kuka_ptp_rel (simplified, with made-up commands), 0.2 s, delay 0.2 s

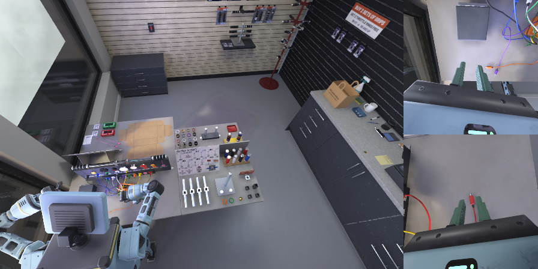R joints 103 25 -118 111 -112 101 -8, 393 -218 71, 10 -60 -79, -98 -17 1, 26. L joints 132 67 -112 122 -86 81 -138, 412 317 246, 8 -2 -100, -19 -98 0, 26. Torso joints 466. Base. Camera -70 -601 1642, 56 -11 -82, -15 -99 3

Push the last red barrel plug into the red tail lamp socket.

R: PTP_REL {A1 -1.05, A2 -0.04, A3 -0.73, A4 -1.24, A5 -1.26, A6 -1.23, A7 -0.47}
